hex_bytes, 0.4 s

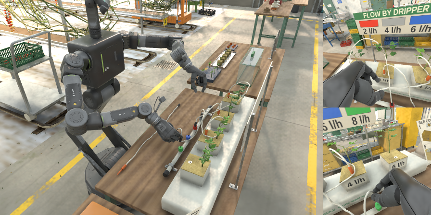R 81 788 920, 65 71 28, 39 1 -92, 0, tips 15 38 126, 17 54 126, 6 45 65, -10 42 58, -21 41 53. L 194 654 1141, 3 88 -47, -100 0 -6, 11, tips 15 -28 125, 15 -65 126, 6 -44 74, -10 -41 66, -21 -39 60. Base. Camera 917, -1 56 83, 100 1 0

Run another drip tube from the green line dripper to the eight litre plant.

75F7FE8D7800800800FFF7F87CD8117F48288188008008058027FC7F5800800800800800800800800800E18800800800800800800800800800800800800800800800800800800
